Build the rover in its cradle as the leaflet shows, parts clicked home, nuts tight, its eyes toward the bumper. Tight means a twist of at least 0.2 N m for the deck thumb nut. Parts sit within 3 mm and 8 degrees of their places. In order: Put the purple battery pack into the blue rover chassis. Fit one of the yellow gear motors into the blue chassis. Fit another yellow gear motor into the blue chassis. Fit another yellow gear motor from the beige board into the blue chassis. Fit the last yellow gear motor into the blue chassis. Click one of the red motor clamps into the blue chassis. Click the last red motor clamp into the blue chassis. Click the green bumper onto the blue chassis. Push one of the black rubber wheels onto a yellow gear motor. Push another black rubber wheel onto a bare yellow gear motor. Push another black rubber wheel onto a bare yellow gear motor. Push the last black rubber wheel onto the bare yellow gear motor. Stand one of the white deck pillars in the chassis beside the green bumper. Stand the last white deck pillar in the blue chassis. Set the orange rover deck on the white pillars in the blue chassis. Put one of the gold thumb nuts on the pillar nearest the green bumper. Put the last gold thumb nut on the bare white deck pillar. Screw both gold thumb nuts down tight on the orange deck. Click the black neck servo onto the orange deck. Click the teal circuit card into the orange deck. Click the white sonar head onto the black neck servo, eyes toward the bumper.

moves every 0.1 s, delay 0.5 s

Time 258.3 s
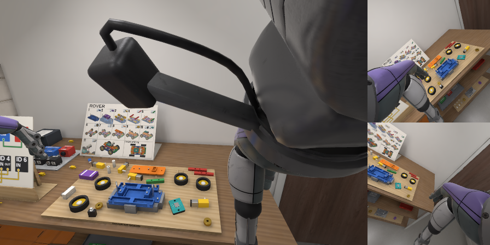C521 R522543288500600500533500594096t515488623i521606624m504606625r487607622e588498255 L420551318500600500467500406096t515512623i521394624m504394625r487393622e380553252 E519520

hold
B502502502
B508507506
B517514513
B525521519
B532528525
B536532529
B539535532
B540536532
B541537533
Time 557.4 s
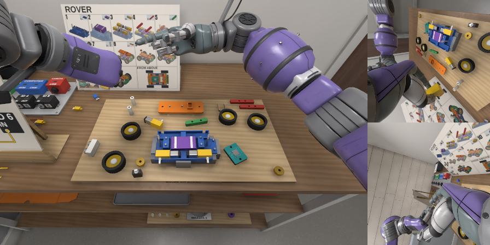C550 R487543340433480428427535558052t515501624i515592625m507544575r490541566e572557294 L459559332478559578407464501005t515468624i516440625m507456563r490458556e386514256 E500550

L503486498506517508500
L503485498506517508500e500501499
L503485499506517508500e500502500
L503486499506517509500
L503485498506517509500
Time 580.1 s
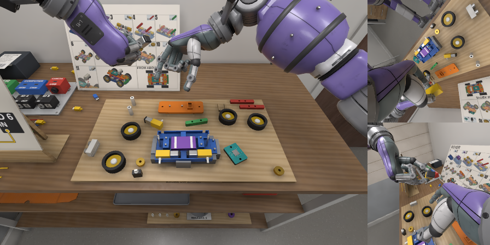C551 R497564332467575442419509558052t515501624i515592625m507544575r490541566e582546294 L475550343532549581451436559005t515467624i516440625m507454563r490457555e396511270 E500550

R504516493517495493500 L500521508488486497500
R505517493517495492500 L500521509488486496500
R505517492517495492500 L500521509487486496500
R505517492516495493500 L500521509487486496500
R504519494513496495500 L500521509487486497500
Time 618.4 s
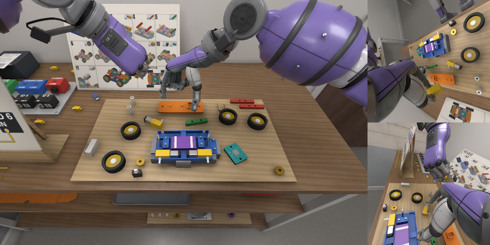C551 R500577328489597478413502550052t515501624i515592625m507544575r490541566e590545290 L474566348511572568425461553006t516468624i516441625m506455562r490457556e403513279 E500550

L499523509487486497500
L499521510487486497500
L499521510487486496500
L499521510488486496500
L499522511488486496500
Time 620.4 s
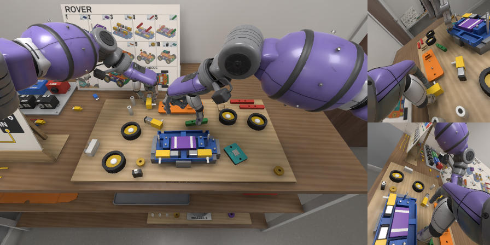C550 R503587326500600500410500544052t515501624i515592625m507544575r490541566e593547288 L472606364500600503400500491006t516468624i516441625m506455562r490457556e429538296 E500550

L506483488500480499500
L501486487500480499500e480471487
L494489486500480499500e482470487
L489493486500481500500e484475486
L484496485499480500500e483478484
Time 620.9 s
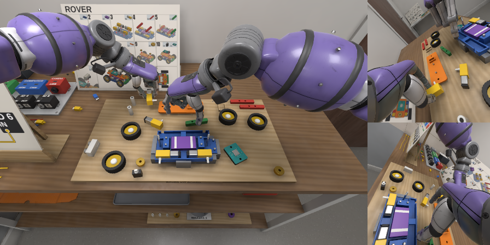C551 R503587326500600500410500544052t515501624i515592625m507544575r490541566e593547288 L474598361499600503403500477006t516468624i516441625m506455562r490457556e420529293 E500550

L481498485499480499500e482484483
L480497485500480499500e484483483
L481498485500480500500e486486484
L482500486499480500500e486492485
L481502488499479500500e483502485
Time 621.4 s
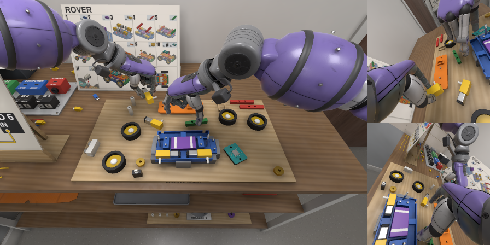C550 R503587326500600500410500544052t515501624i515592625m507544575r490541566e593547288 L472593355499600503417501445006t516468624i516441625m506455562r490457556e411516285 E500550

L480505490500480500500e480514485
L479507492500480500500e479523485
L479510493500479500500e481526486
L479511494500479500500e485526489
L479513494500480501500
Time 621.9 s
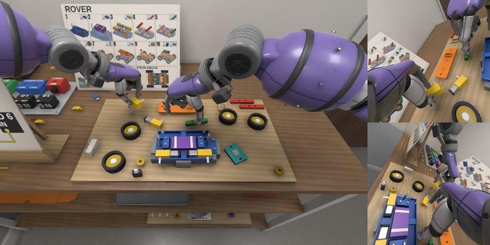C551 R503587326500600500410500544052t515501624i515592625m507544575r490541566e593547288 L462592346499600502441501419006t516468624i516441625m506455562r490457556e402510277 E500550

L479513495500480501500
L480513495500480500500
L481513495500481500500
L486516495500486500500
L490517497500490500500
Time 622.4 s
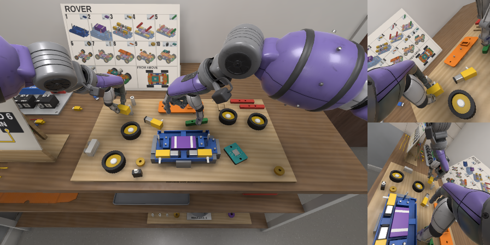C551 R503587326500600500410500544052t515501624i515592625m507544575r490541566e593547288 L451596343499600501475501403006t516468624i516441625m506455562r490457556e393522270 E500550

L495511499
hold
L500500500
hold
hold
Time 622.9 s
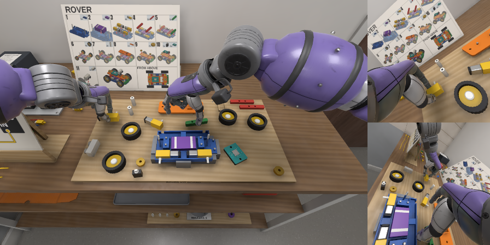C550 R503587326500600500410500544052t515501624i515592625m507544575r490541566e593547288 L442603340498600501504501400006t516468624i516441625m506455562r490457556e392527268 E500550

L500501500
L500503499
L501504499
L501503500
hold
L500501500
hold
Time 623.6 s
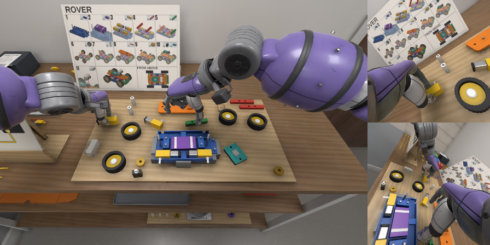C551 R503587326500600500410500544052t515501624i515592625m507544575r490541566e593547288 L441606340498600501508501400006t516468624i516441625m506455562r490457556e392528268 E500550

hold
R500495502495502503500 Lt502479493i503520492
R500488505489503505500 L500500500t501493498i501507498
R500484507486504506500 Lt500501500i500499500
R500482508484505507500 Lt500501500i500499500
R500482508483505508500 Lt500502500i500498500
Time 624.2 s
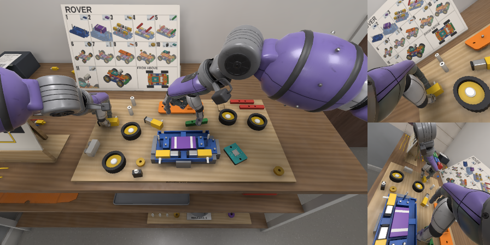C550 R503587326500600500410500544052t515501624i515592625m507544575r490541566e593547288 L441608340498600501508501400006t516468624i516441625m506455562r490457556e392529269 E500550

R500482507483505508500 L500499500t500502500i500498500
R500482506483505508500 L500498500t500505500i500494500m500500502r500501502
R500482506483505508500 L500496500i500494500r500501505
R501483506483505507500 L500494500t499502500i499495499m500501507r500501505
R501483506483505507500 L501491500500500499500m500500506r500501505
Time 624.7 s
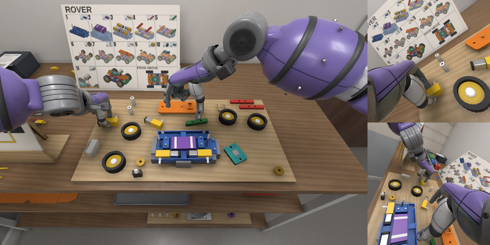C550 R502580329490597479413502550052t515501624i515592625m507544575r490541566e590546290 L441608340498600501508501400009t516471624i516439626m506455562r490457556e392529269 E500550

R500482506483505508500e494497504 L501489499i499499500m500500506r500501505
R500483506484505508500 L501489499499500499500t500501500i500499500m500500502r500501504e499492498
R501483505483505507500 L501490499m500500502r500501503
R501483505483504507500 L501492500500500499500m500500502
R501485505483504507500 L500496500
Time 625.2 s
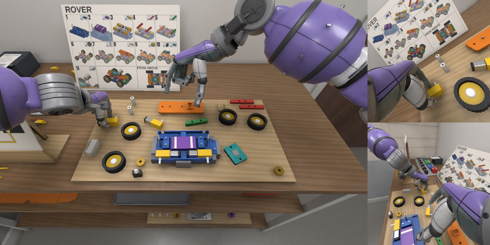C551 R502570331474584452417506556052t515501624i515592625m507544575r490541566e586546292 L441606340498600500508501400016t515475624i516432625m506456567r490458561e391528268 E500550

R500484505484505508500 Lm500500502
R500484504483505508500 Lm500500502
R501483504483505507500
R500484504484505507500
R500484504483505508500
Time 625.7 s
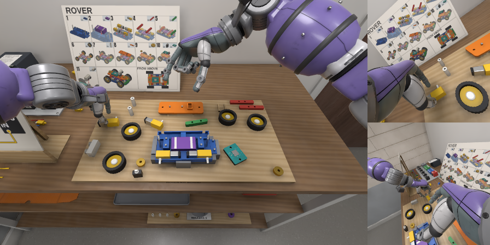C550 R502562333460564434421513560052t515501624i515592625m507544575r490541566e584546293 L442602339500600500508500400017t515475624i515431625m506456571r490460565e391526267 E500550

R500484504483505508500
R500484504483505508500
R500484504483505507500
R500485504483505507500
R499488505483505508500
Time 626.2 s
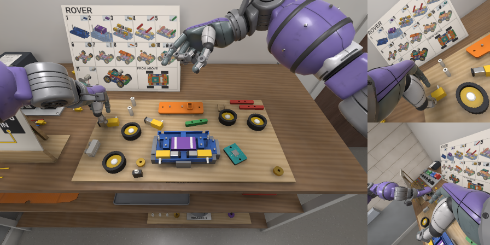C551 R501551335446533422424521562052t515501624i515592625m507544575r490541566e581548294 L442601339500600500508500400017t515476624i515431625m506456574r490460566e391526267 E500550

R499492506484505508500
R499498507486504507500
R498504507489503505500e496514499
R498505505494502503500
hold
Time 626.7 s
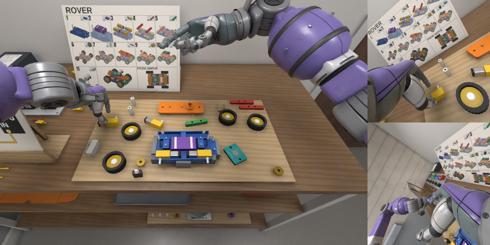C551 R501542337437503422426529561052t515501624i515592625m507544575r490541566e580551293 L442601339500600500508500400017t515476624i515431625m506456574r490460566e391526267 E500550

R500498500500500500500
hold
L500502500
L500508500500499500500
L500514500t500498500i500501500e504501506
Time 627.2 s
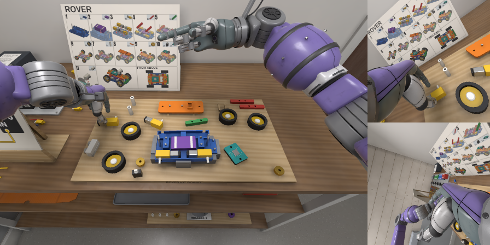C551 R500540340433480428427535558052t515501624i515592625m507544575r490541566e579555292 L442600339500600500508500400017t515476624i515431625m506456574r490460566e391526266 E500550

L500516500500499500500t500496500i500503500e504504505
L500514501e503506504
L500509500500499500500t500496500i500503500
L500506499t500497500i500504500
Lt500497500
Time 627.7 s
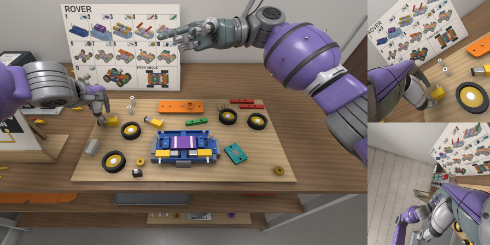C550 R500540340433480428427535558052t515501624i515592625m507544575r490541566e579555292 L442601339500600500509500400017t515476624i515431625m506456574r490460566e391526267 E500550

Lt500497500i500504500
Lt500497500i500504500
Lt500497500i500504500
R498500500 L500498500500501500500t500496499i500505499
R486502502 L501490499500503502500t501485495i502514495m500501498r500500498
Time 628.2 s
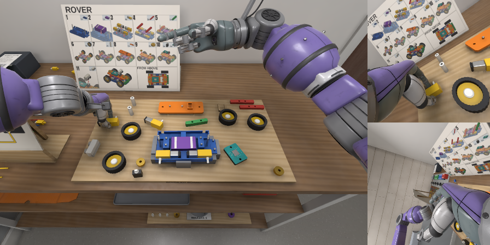C551 R500540340433480428427535558052t515501624i515592625m507544575r490541566e579556292 L442608339500600500510500401010t515470624i516435625m506456574r490460566e392529269 E500550

R473504504 L503481499500507503500t502475490i504524490m500500497r500500497
R469505501 L505480499499512505500t503474489i505525489
R474506497 L507483498499516507500t503473489i505526488m500500497r500500497
R486505497 L509485497499518509500m500500497r500500497
R495502499e499502500 L510485497499518509500m500500497e504486503
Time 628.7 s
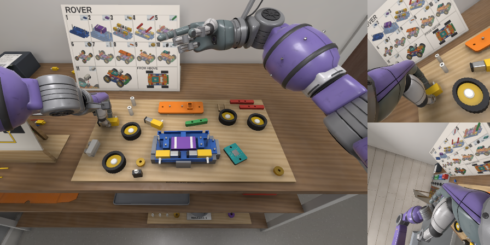C551 R498541340433480428427535558052t515501624i515592625m507544575r490541566e577556293 L442606339499600500508500400006t515468624i515438625m507456573r490460565e392528269 E500550

L509485497498518509500m500500497r500500497
L509485497498518508500
L509485497499518508500m500500497r500499497
L508486497500518508500
L508486497501518508500m500500497e500496499
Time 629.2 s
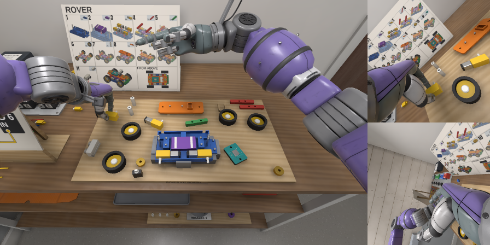C550 R487543340434480428427535558052t515501624i515592625m507544575r490541566e571557294 L445598338488599500484499401004t515467624i516439625m507456569r490460561e392524268 E500550

L507485497503518508500r500499499e497498496
L506486496504517509500
L506485496505517509500m500499499r499499499
L506486496505517508500
L506485497506517508500
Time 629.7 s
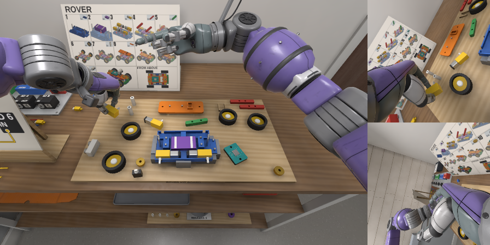C551 R487543340433480428427535558052t515501624i515592625m507544575r490541566e572557294 L449589337472596507451492413004t515467624i516439625m507456565r490459557e393517269 E500550

L506485496506517508500
L505485496506517508500
L505486496506517508500e495502493
L504486497506517508500
L504486496506517508500
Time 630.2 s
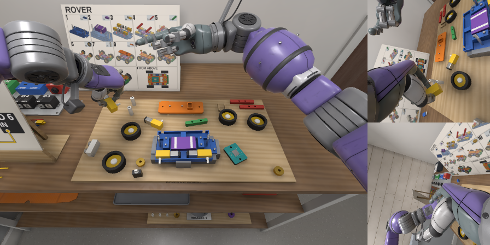C551 R487543340433480428427535558052t515501624i515592625m507544575r490541566e571557294 L452581336463589526428490432005t515467624i516439625m507455563r489458556e392515267 E500550

L505485497506517508500
L505486496506517508500e497501494
L504486497506517509500e496503494
L504487496505517508500
L504487497505516508500
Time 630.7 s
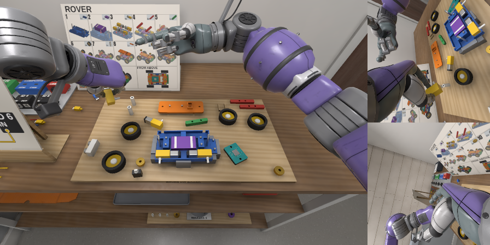C551 R487542340433480428427535558052t515501624i515592625m507544575r490541566e572557294 L454574335461580545413485453005t515467624i516439625m507455563r489458556e390514264 E500550

L503491498504510505500
hold
hold
hold
L501494499502507503500
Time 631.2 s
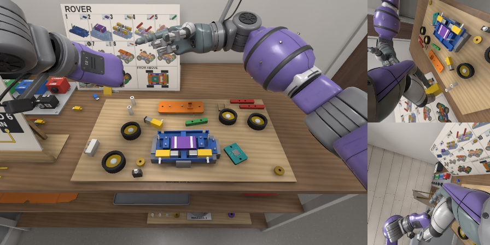C551 R487542340433480428427535558052t515501624i515592625m507544575r490541566e572557294 L457565333468568566405474482005t515467624i516439625m507455563r489458556e388514259 E500550

L503488497505514507500e496505495
L504485497506518508500
L504487497506517508500
L503486498506517508500
L504486497506517509500
L503485497506517508500
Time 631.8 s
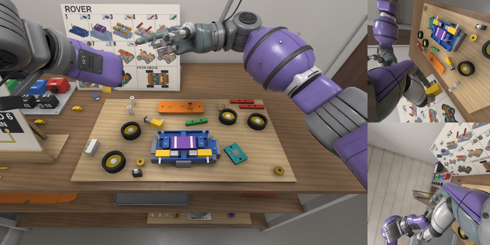C551 R487542340433480428427535558052t515501624i515592625m507544575r490541566e572557294 L457563333470565570405471487005t515467624i516439625m507455563r489458556e388514258 E500550

L503485497506517508500e498503496
L503485498506517508500
L503486498506517509500
L503485498506517509500
L503486498506517508500
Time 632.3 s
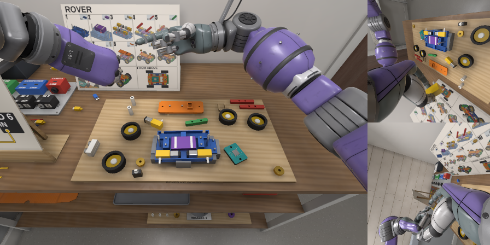C551 R487543340433480428427535558052t515501624i515592625m507544575r490541566e572557294 L460555332488552585412455515005t515467624i516439625m507455563r489458556e386514255 E500550

L503485499506518508500
L503485499506517508500
L504485499506517509500
L504486498506517509500
L504487499507517508500
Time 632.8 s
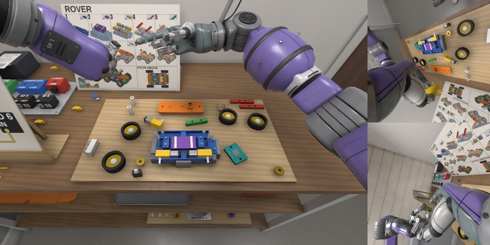C551 R487542340433480428427535558052t515501624i515592625m507544575r490541566e572557294 L463546331508542590427440534005t515467624i516439625m507455563r489458556e385514253 E500550

L504489499507517507500
L505492498507517507500
L506497498508517507500
L508502497510517505500
L509506497510516504500
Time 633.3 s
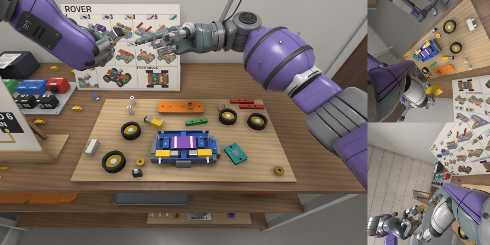C551 R487542340433480428427535558052t515501624i515592625m507544575r490541566e572557294 L465539330528536589448428545005t515467624i516439625m507455563r489458556e385513254 E500550

L510508497511516504500
L511509498510515504500
L513509504507511502500
L515507511504506501500
L511504510
